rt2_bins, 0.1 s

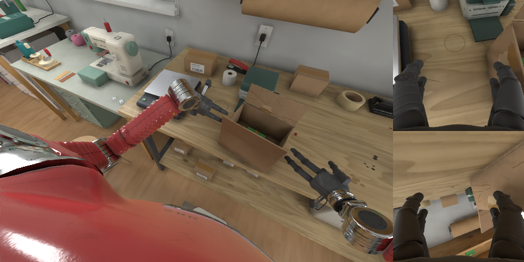R 470 -228 74, 85 31 -44, -22 95 23, 126, tips 18 -74 147, 18 74 147, -18 74 147, -18 -74 147. L 528 193 92, 62 -15 -77, -21 -98 1, 126, tips 18 74 147, 18 -74 147, -18 -74 146, -18 74 147. Camera 82 33 587, 52 26 -81, 45 -89 0

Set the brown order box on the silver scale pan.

0 129 133 128 128 128 128 0 128 128 128 128 128 128 128 128 128 128 128 128 126 123 128 128 128 128 0 128 128 128 128 128 128 128 128 128 128 128 128
